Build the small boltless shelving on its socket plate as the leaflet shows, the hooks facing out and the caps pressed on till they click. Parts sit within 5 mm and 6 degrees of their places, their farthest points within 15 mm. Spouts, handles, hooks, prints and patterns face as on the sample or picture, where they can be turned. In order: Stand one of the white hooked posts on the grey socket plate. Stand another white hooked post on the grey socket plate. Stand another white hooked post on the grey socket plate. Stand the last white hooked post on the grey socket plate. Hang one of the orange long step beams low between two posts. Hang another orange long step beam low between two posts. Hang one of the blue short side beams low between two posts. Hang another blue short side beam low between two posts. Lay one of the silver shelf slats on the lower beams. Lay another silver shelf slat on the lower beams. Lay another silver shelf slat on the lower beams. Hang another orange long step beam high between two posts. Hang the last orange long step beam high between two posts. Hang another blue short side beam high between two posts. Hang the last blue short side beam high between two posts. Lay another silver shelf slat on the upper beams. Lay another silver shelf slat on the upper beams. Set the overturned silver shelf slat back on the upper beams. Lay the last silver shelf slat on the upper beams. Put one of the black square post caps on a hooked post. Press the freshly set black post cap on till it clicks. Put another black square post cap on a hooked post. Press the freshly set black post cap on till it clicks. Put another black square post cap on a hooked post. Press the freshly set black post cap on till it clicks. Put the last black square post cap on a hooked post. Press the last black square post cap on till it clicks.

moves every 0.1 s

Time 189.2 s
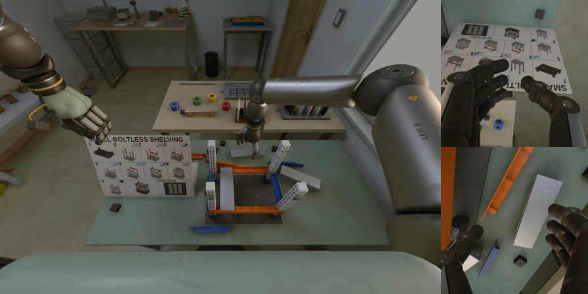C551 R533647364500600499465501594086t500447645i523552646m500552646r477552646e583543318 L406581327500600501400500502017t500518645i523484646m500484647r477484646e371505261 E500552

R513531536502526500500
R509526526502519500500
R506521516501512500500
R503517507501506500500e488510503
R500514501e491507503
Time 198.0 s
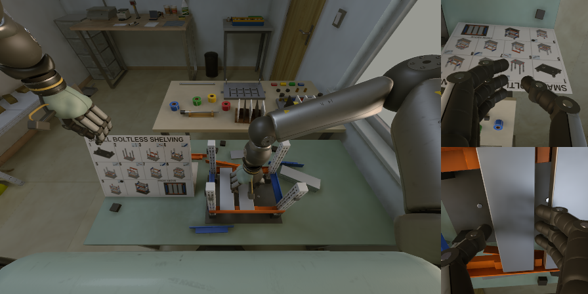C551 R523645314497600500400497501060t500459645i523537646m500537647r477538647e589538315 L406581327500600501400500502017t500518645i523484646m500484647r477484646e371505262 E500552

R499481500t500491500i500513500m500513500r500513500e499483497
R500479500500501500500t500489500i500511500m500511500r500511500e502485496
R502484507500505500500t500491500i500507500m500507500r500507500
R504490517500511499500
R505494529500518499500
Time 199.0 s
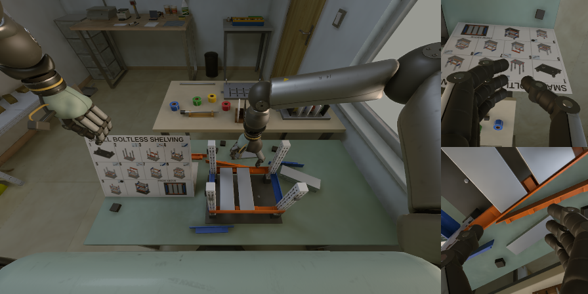C551 R527636343499600500420500560085t500448645i523551647m500551647r477551647e589533315 L406581327500600501400500502017t500518645i523484646m500484647r477484646e371505262 E500552

R509510544501531500500
R511517545501532500500
R513526544500532500500
R513533543500531500500
R513534538501528499500
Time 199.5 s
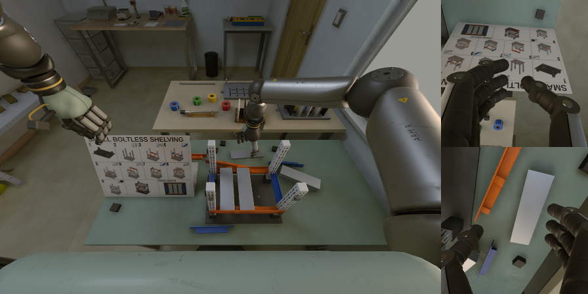C551 R533649368499600499468501595085t500448645i523551647m500551647r477551647e581545319 L406581327500600501400500502017t500518645i523484646m500484647r477484646e371505261 E500552

R512530533502524499500
R508521523502517500500
R505513513501510500500
R503506505501505500500e491503502
R502502501e495499502
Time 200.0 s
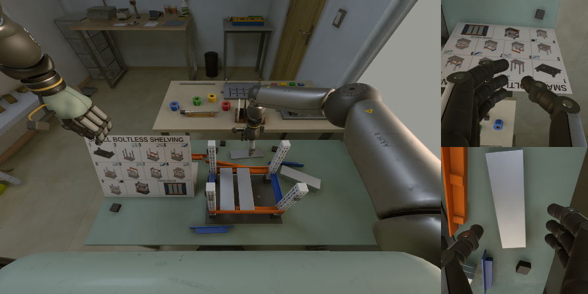C551 R536658377500600500492500600085t500448645i523551647m500551647r477551647e574554321 L406581326500600501400500502017t500518645i523484646m500484647r477484646e371505261 E500552

R501499500e498502500
Re498503500
hold
hold
hold
R501504498e497506500 L501503499e502504502
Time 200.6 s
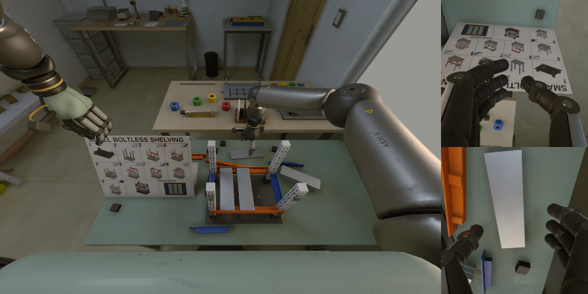C551 R536658377500600500492500600085t500448645i523551647m500551647r477551647e574554321 L406582326500600501400500502017t500518645i523484646m500484647r477484646e371505261 E500552

R501511499e497513500 L501510499e502511502
R501516499e497518500 L501515499e502516502
R501514499e498517500 L501514499e502515503
R501508499 L501508499e501509503
hold
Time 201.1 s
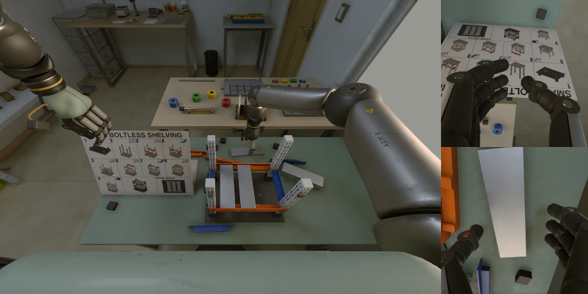C551 R536658377500600500492500600085t500448645i523551647m500551647r477551647e574554321 L406581326500600501400500502017t500518645i523484646m500484647r477484646e371505261 E500552

hold
hold
hold
R500495499
R500490498
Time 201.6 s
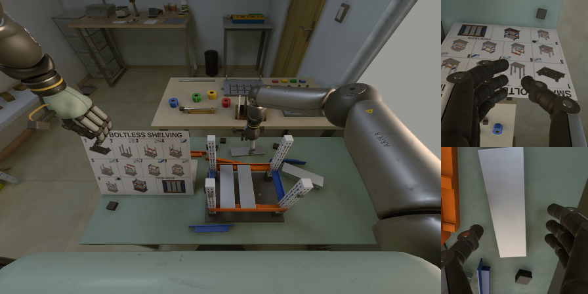C551 R536658377500600500492500600085t500448645i523551647m500551647r477551647e574554321 L406581327500600501400500502017t500518645i523484646m500484647r477484646e371505261 E500552

hold
R501498498500500501500
R501504499
R500507499
R500506499
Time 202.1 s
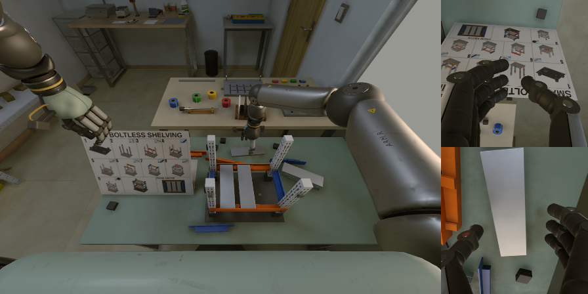C551 R536657377499600500492500600085t500448645i523551647m500551647r477551647e574554321 L406581327500600501400500502017t500518645i523484646m500484647r477484646e371505262 E500552

R501502499
L501499498
hold
hold
hold
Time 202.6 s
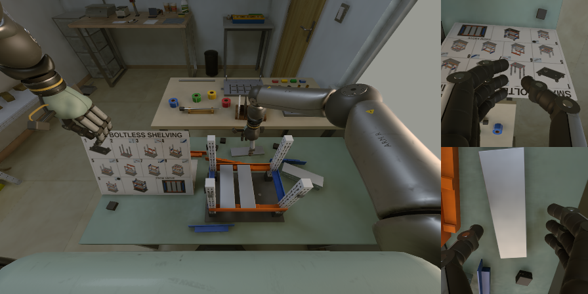C551 R536658377499600500492500600085t500448645i523551647m500551647r477551647e574554321 L406581326500600501400500502017t500518645i523484646m500484647r477484646e371505261 E500552

R501505494t500504500i500496500m500497500r500497500
R501510491500500499500t500508500i500493500m500494500r500493500
R501513493t500511500i500490500m500490500r500490500
R501513497t500510500i500489500m500489500r500489500
R501511498t500507500i500488500m500489500r500488500
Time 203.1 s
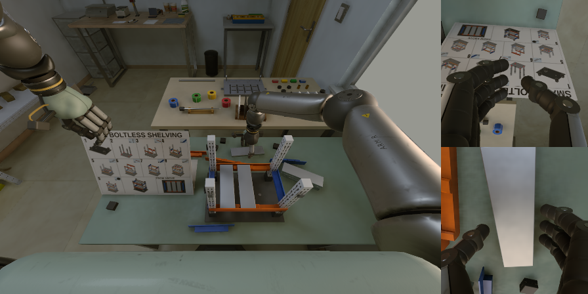C551 R536664375500600500492500600065t500457645i523540647m500541647r477540647e575557321 L406581326500600501400500502017t500518645i523484646m500484647r477484646e371505262 E500552

R500508499t500505500i500489500m500489500r500489500
R500505499t500506500i500495500m500495500r500495500
R501502499t500504500i500496500m500495500r500495500
Rt500505500
Rt500501500i500499500m500499500r500499500
Rt500515498i500493499m500493499r500493499
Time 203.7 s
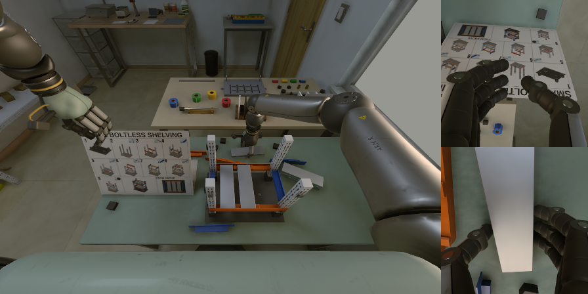C551 R536666375500600501492499600053t500462645i523533647m500533647r477533647e574559321 L406581327500600501400500502017t500518645i523484646m500484647r477484646e371505262 E500552

Rt500529492i500485497m500485497r500485497
R502498498t500538485i500479494m500480494r500479494
R502495498t500534487i500480495m500481495
R501487499t500532489r500479495
R501480498t500528491i500481496m500483496r500481496
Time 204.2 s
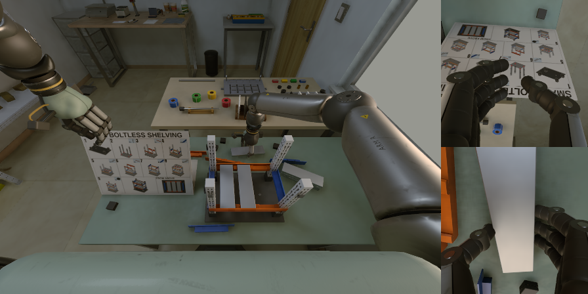C551 R536664375500600500492500600048t500466644i523532646m500532646r477532647e575557320 L406581326500600501400500502017t500518645i523484646m500484647r477484646e371505261 E500552

R501481498t500526492i500483496m500484497r500482496
R501486499t500525493m500485497r500483497e499491500
R501492499t500524493i500484497r500484497e497493501
R500496499m500486497
Ri500485497
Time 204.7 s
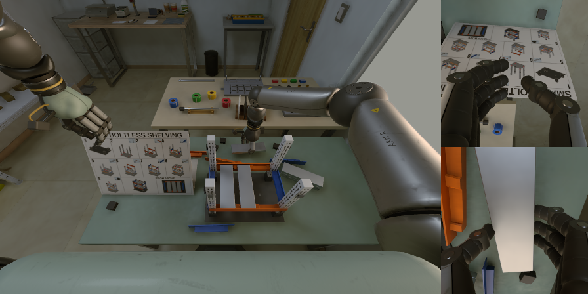C551 R536658375500600500492500600049t500465644i523532646m500532646r477532647e576553320 L406581326500600501400500502017t500518645i523484646m500484647r477484646e371505261 E500552

Rr500485496
Rt500524494
hold
R501498498500499500500
R501493496500496500500
R500486492500493500500
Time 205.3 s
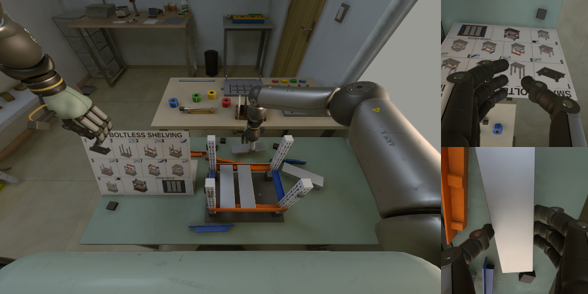C551 R536657374500600500489500599049t500465645i523531647m500532646r477531647e577552320 L406581326500600501400500502017t500518645i523484646m500484647r477484646e371505261 E500552

R499474486500487500500
R499463480500480501500
R498454475500475501500
R498452473499474500500e514466491
R498460474499477500500e511470491
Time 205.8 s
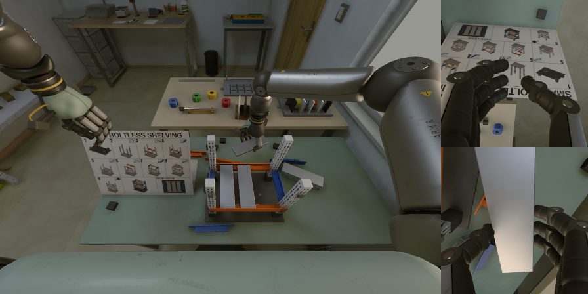C551 R535637364500600501453499588049t500465645i523531647m500531646r477531647e586537317 L406581326500600501400500502017t500518645i523484646m500484647r477484646e371505262 E500552

R498471474499479500500e509478492
R498483468499479500500e512486492
R497493460499479500500e514491492
R496496452499476501500e513493492
R495497447499473501500e513493492
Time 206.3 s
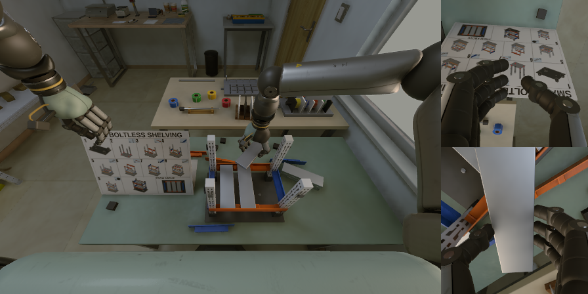C551 R533628344499600500421500561049t500465645i523531647m500531646r477531647e594529311 L406581327500600501400500502017t500518645i523484646m500484647r477484646e371505262 E500552

R497497453500475500500
R500498462500480500500
R506501469499482500500
R513502472499482500500
R519503470499480500500
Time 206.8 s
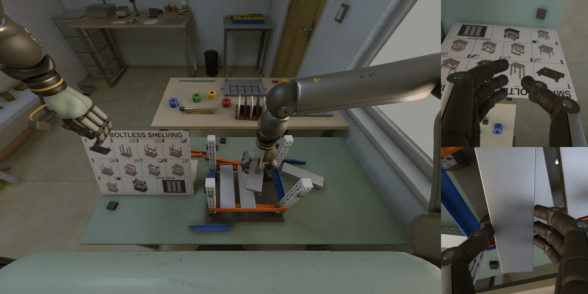C551 R534628324500600500403500525049t500465645i523531647m500531646r477531647e600528308 L406581327500600501400500502017t500518645i523484646m500484647r477484646e371505262 E500552

R521503470499480501500
R517503476499485500500e515500490
R511504485499491500500e508500494
R504507494500496500500
R501510498500499500500
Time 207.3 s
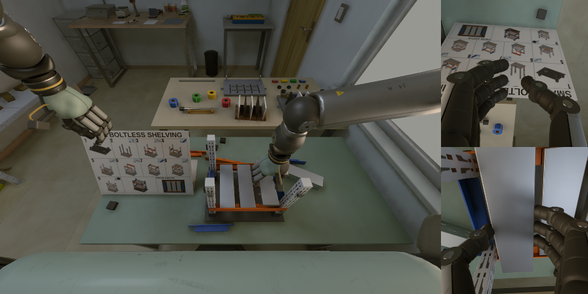C551 R541631314499600499400499501049t500465645i523531647m500531646r477531647e607528303 L406581327500600501400500502017t500518645i523484646m500484647r477484646e371505262 E500552

R501507499
R501502499
hold
R500499499
hold
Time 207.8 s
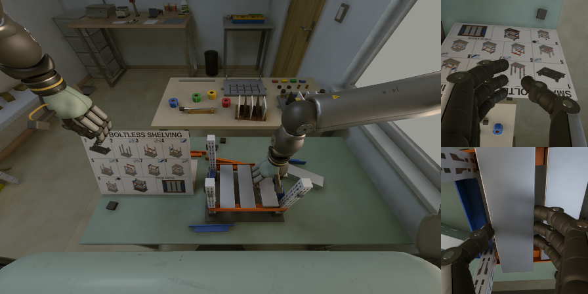C551 R541633314499600499400499501049t500465645i523531647m500531646r477531647e607530304 L406581327500600501400500502017t500518645i523484646m500484647r477484646e371505262 E500552

hold
hold
R500501498
R499503497
R499504498498500500500
R500504500496500500500
